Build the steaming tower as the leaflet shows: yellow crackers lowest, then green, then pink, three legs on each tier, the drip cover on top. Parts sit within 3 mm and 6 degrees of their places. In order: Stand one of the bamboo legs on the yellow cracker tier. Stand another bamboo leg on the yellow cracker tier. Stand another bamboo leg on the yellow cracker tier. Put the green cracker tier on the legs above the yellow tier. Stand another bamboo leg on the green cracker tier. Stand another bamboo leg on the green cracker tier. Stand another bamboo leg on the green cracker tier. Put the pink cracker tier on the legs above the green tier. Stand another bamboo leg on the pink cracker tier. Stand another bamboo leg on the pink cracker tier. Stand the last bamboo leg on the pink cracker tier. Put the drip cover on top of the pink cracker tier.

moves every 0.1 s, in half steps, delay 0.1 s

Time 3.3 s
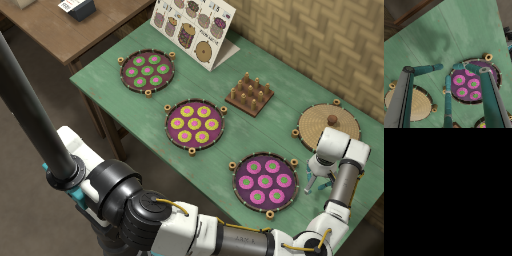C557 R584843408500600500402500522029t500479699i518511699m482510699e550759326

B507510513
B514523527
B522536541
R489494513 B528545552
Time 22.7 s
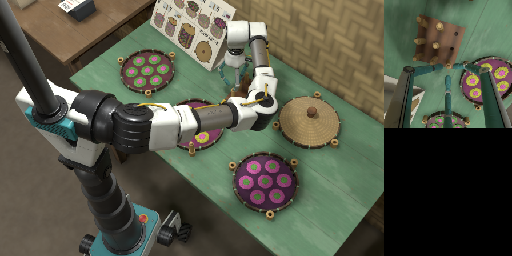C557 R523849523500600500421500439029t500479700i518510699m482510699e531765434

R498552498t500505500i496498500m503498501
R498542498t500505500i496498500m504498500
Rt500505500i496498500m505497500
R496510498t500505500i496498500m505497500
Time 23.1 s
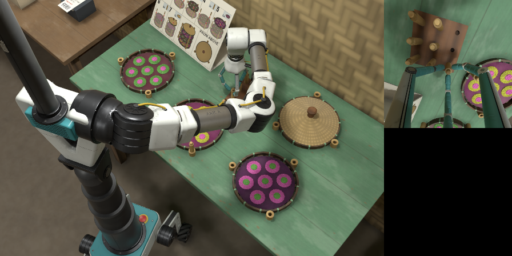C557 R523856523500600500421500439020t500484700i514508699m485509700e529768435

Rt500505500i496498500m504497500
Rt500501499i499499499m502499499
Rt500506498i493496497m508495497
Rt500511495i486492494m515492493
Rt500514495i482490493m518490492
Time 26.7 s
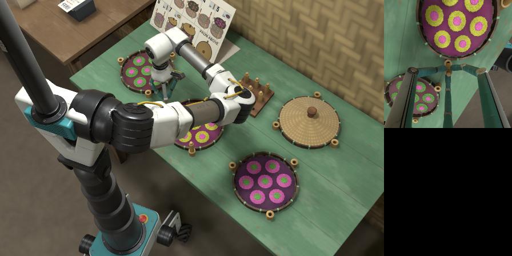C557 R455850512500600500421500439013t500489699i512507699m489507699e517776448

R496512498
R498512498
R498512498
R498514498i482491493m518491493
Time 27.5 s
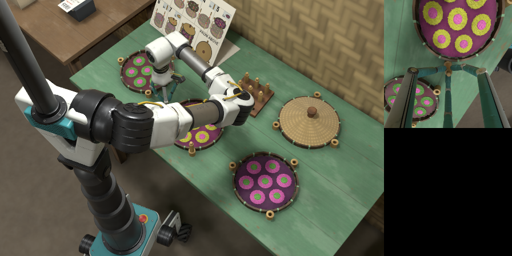C557 R455855512500600500421500439013t500489699i512507699m489507699e517778447

hold
R498498498t500508498i486493495m514493495
R498494498t500503499i495498498m505498498
R498492498t500499500i501500500m499500500
R498490500t500500499i500501500m500500499
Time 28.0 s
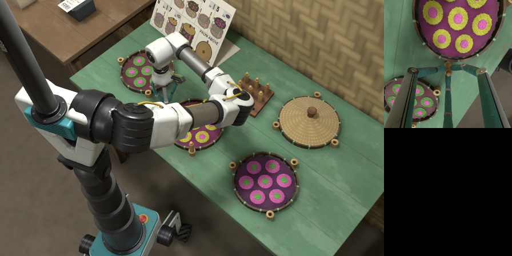C557 R455855511500600500421500439015t500488699i513507699m488508699e517778447

R498488500t500499500i501500500m500500499
R496482500m501500500
R496466498t500497500i503501500m498502500
R494448502t500496500i503502500m497502501
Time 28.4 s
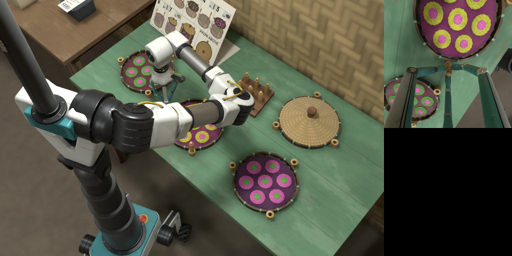C557 R455853512500600500421500439017t500487699i514508699m487508699e517777448

R489440517t500491500i507504500m492504500
R478444537t500496500i502502500m497501500
R464462570t500493501i506503500m494503500
R450480595498502500500i503502500m497501500
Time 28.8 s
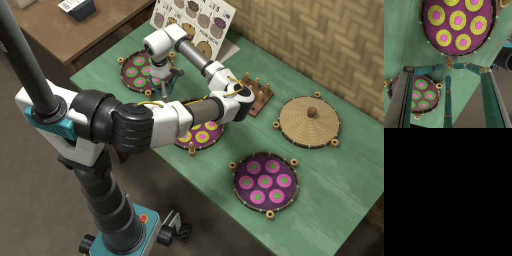C557 R454845515500600501421500439030t500479699i519511699m481511699e515774453

R443496614t500491500i508504500m493504500
R440510622t500497500i502501500m498501500
R438520624502502500500t500494500i505503500m495503500
R438528622t500491500i508505500m492505500
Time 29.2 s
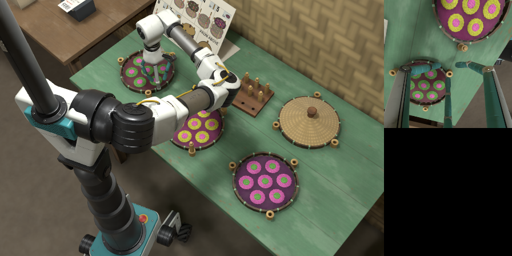C557 R444845536500600499420499440045t500472700i525514699m476514699e501773468

R439534620502504498500t500485500i513508500m487508500
R441538618t500483500i515509500m485509500
R447540610t500483500i515509500m484509500
R452540595504502500500t500483500i515509500m485509500
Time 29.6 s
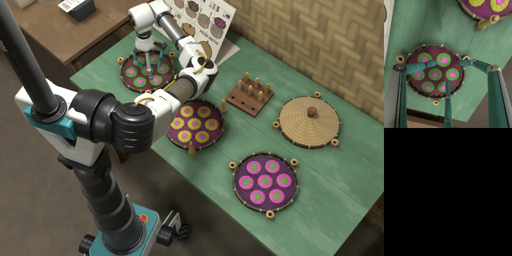C557 R436850553500600498419499441079t500454700i540523700m461523700e482771480

R464536570t500483500i515509500m485509500
R477530548t500483500i516509500m485508500
R488520525t500484500i515509500m485508500
Rt500484500i515509500m485508500
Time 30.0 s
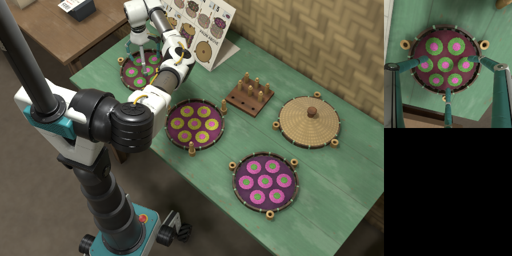C557 R430856565500600499419499442130t500428700i562536700m439535700e469769485

Rt500483500i515508500m485509500
Rt500483500i515508500m485509500
Rt500486500i511506500m488507500
hold
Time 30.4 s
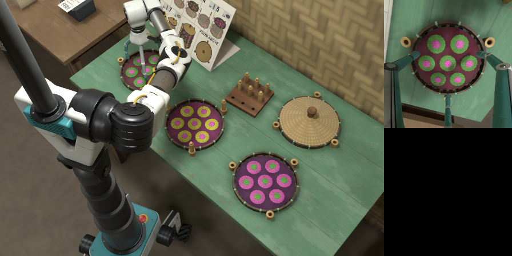C557 R430857565500600500419500442175t500406700i582547700m419547700e469770485

Ri502501500
Rt500498499i502501499m498501499
Rt500492495i508505495m492504495
Rt500482490i516509489m484509489
Rt500477486i520512485m480512485
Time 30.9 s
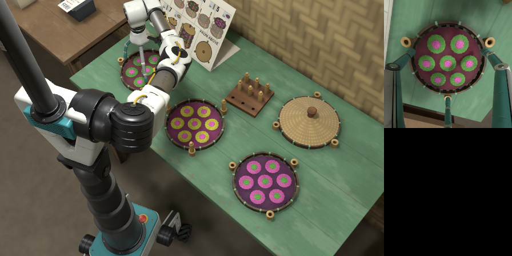C557 R430857565500600500419500442175t500398697i588551697m412550697e469770485

Rt500481488i517510487m483510487
hold
hold
hold
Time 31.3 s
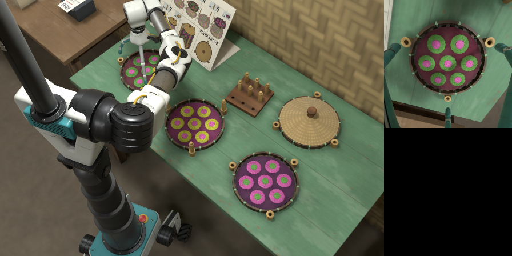C557 R430857565500600500419500442175t500375683i608562682m392562682e469770485

hold
R498508498t500506503i494497503m506497503
R500516498t500509504i489494507m510494507
R500530496t500513507i489494508m511494508
R502538496t500511507i491495507m509495507
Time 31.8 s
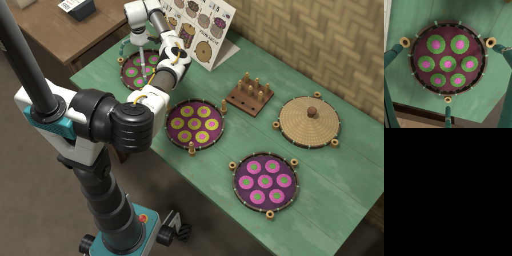C557 R430859565500600500418500442175t500385687i598557688m401557688e468770485

R500544496t500506504i496497504
R500542498t500505504i496497504m505497504
R498536498t500504502i495497503m505497503
R498528498t500518506i477487508m523487508
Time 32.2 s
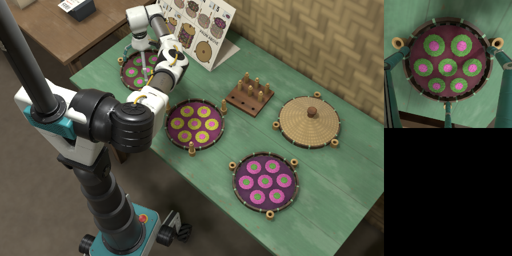C557 R431866565500600500419500442175t500393693i592553694m408553694e466773485

R500520498t500504502i494497503m505497502
R498514498t500506502i491495503m508495503
Rt500495498i505503498m494503498
Rt500489494i512506493m488507493
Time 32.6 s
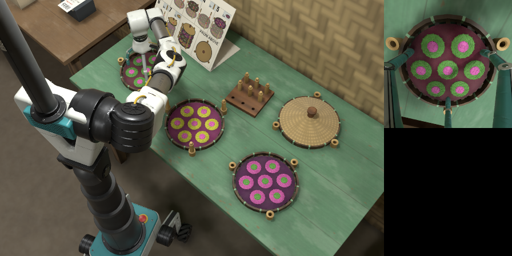C557 R431869565500600500419500442175t500400695i582548697m418547697e464773485

Rt500482490i518511489m481511489
Rt500485492i518510489m483510489
Ri509506493
Rt500492496i510506494m492505495
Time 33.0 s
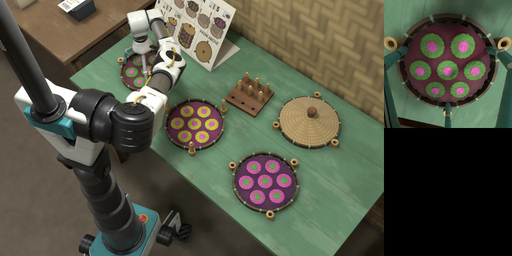C557 R431870565500600500419500442175t500390689i594554690m406554689e464774485

Rt500491494i511507493m491506494
Rt500489494i512508493m489506494
Rt500488494i514509492m488507493
Rt500487493i515510491m486508492
Rt500486492i517511489m485509491
Rt500485492i518512488m484510490
Rt500483491i520513487m483511489
Rt500482491i521514486m481512488
R498492498t500481490i522515485m480512487
R498486498t500480490i524516484m479513486
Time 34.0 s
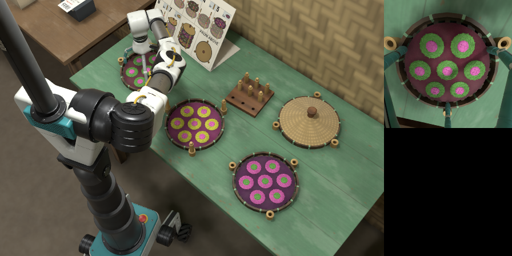C557 R431870565500600500419500442175t500389688i593553689m406554689e464774485

R498478498t500479489i525517483m478514485
R498470498t500478488i527518482m476515484
R502456496500502500500i528519481m475516484
R505442490t500477487i529520479m474517482
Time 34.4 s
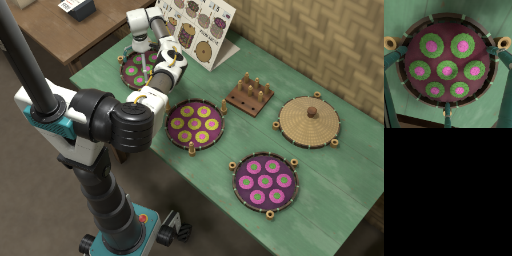C557 R431865565500600500418500442175t500389689i594553690m406554689e466773485

R515426477500504500500i531521478m473518481
R524412460500506500500t500476486i532522477m472519480
R538408441t500475486i533523476m470519479
R551412425498506500500i533523474m469520477
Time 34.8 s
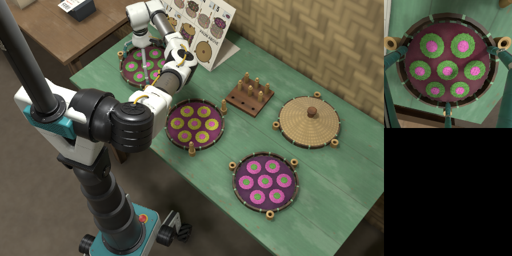C557 R434854560500600501417500444175t500390689i594554690m406555689e478771482

R562426410498506500500t500474485i534523473m468520476
R570440399498508500500i535523472m467520476
R573452393498508500500i536523471m466520475
R575462389i537524470m466521474
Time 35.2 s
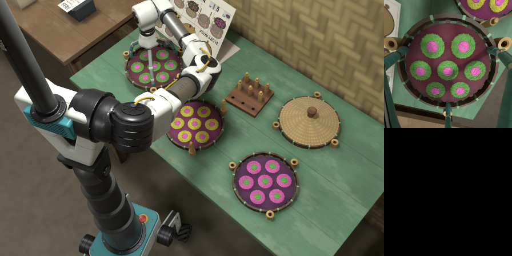C557 R446843543500600501414501448175t500390689i594555690m405555689e497770472

R577472389498506500500i538524469m465521473
R577478389498506500500m464521472
R577486389498508500500
R577490387m463521471
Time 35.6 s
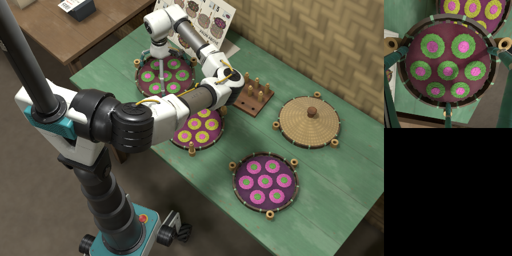C557 R458840528500600501413501451175t500391689i593555689m405555689e514770458

R577496387498506500500m462522470
R577500387498506500500
R577504389498506500500i539523470
R573508393498506500500i539522469
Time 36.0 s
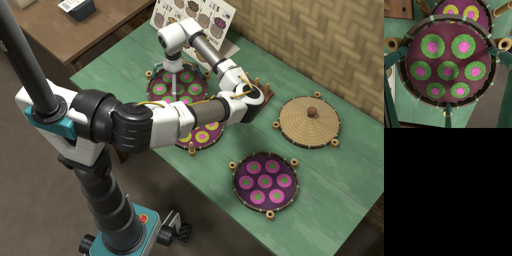C557 R472841508500600501411500454175t500391689i593555689m405555689e526769440

R566512404
R557514416498504500500
R544516435m462521470
R527520456i539522470
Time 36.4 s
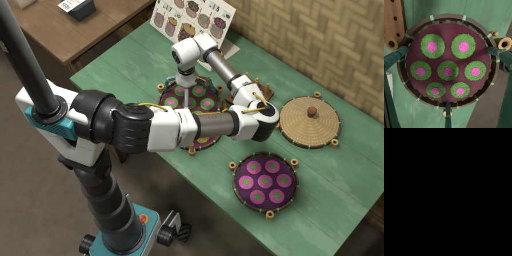C557 R481843496499600501410500456175t500391689i593555689m405555689e533767424

R514516475498500498500
hold
R500502496
hold
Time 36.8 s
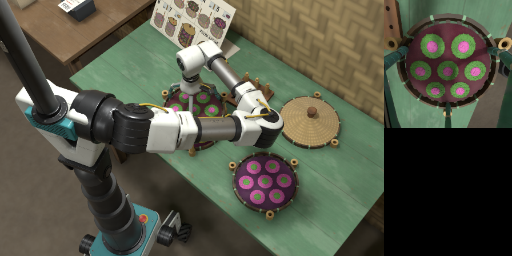C557 R483846493500600500410500456175t500391689i593555689m405555689e534767421

hold
Ri540521470
hold
R498500498
R496504498502500500500
R496508498
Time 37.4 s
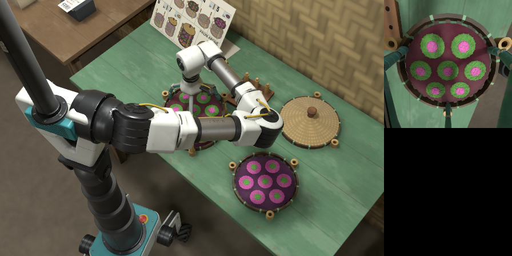C557 R483846493500600500410500456175t500390689i594554689m405555689e534767421

R496510498
R498510500
R498510500
R498510500
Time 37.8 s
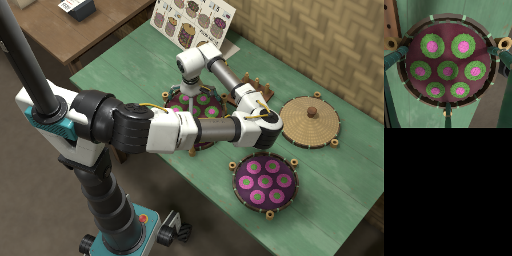C557 R483849493500600500410500456175t500390689i594554689m405555689e534768421

R498512498m461521470
R498512498
R498510498
hold
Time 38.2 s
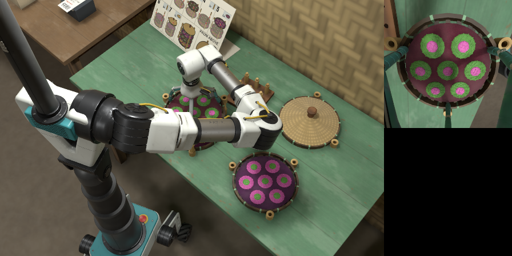C557 R483851493500600500410500456175t500390689i594555689m405555689e534769420

R498502500i540521470m461520470
hold
hold
R498498498t500487495i524512486m478511487
R498496498t500497501i506503500m496502501
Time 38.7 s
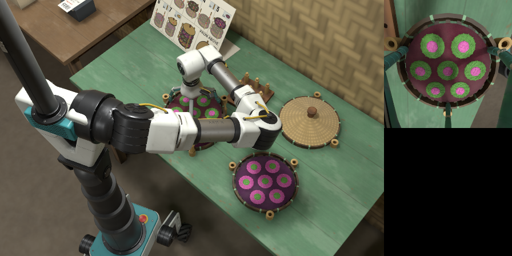C557 R483851493500600500410500456175t500390689i594555689m405555689e533769421

R498492498t500499502i499499505m502498505
R498486498t500503503i496497506m505496506
R498474498t500505504i497498503m504497504
R500456502500498500500t500508505i493496504m507496504
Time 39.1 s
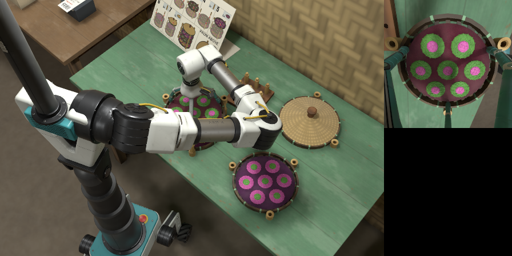C557 R483849493500600500410500456175t500393694i591553695m409552695e534768420

R509436509500496500500t500512506i490494505m510495505
R523426521500492498500t500514504i489494504m512493504
R545428539500490500500t500512502i491495502m509495502
R566440556500490500500t500510500i492495500m508495500
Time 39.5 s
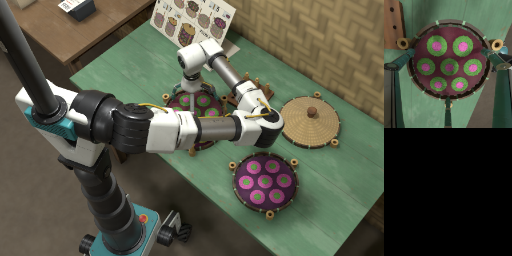C557 R486839495500600500412501453169t500410700i579546699m422545700e535764421

R581458571500490500500t500511500i490494500m510494500
R591478578500490500500t500512500i489494500m510494500
R593494580500488498500t500512500i489494500m510494500
R597506582500488498500t500512500i489494500m510494500
